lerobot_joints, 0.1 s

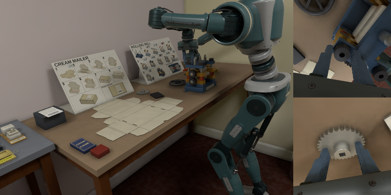R joints 82 32 -120 44 -92 45 54, 658 -406 24, 35 -22 -91, 53 85 0, 46. L joints 101 28 -103 116 -85 78 -164, 367 61 179, 1 -1 -100, -94 -33 0, 33. Torso joints 419. Base. Camera -399 1211 471, 67 -66 -34, -73 -68 -10
{"right_j1.pos": 82.2, "right_j2.pos": 32.4, "right_j3.pos": -119.6, "right_j4.pos": 44.5, "right_j5.pos": -91.8, "right_j6.pos": 45.2, "right_j7.pos": 54.4, "right_grip.pos": 42, "left_j1.pos": 101.3, "left_j2.pos": 27.7, "left_j3.pos": -103.3, "left_j4.pos": 116.2, "left_j5.pos": -84.9, "left_j6.pos": 77.9, "left_j7.pos": -163.7, "left_grip.pos": 30, "t1.pos": 419.0, "forward.pos": 0.0, "left.pos": 0.0, "turn_left.pos": 0.0}

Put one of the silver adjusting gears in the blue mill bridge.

{"right_j1.pos": 82.2, "right_j2.pos": 32.4, "right_j3.pos": -119.6, "right_j4.pos": 44.5, "right_j5.pos": -91.8, "right_j6.pos": 45.2, "right_j7.pos": 54.5, "right_grip.pos": 5, "left_j1.pos": 101.3, "left_j2.pos": 27.7, "left_j3.pos": -103.3, "left_j4.pos": 116.2, "left_j5.pos": -84.9, "left_j6.pos": 77.9, "left_j7.pos": -163.7, "left_grip.pos": 30, "t1.pos": 419.0, "forward.pos": -0.1, "left.pos": 0.2, "turn_left.pos": 0.0}
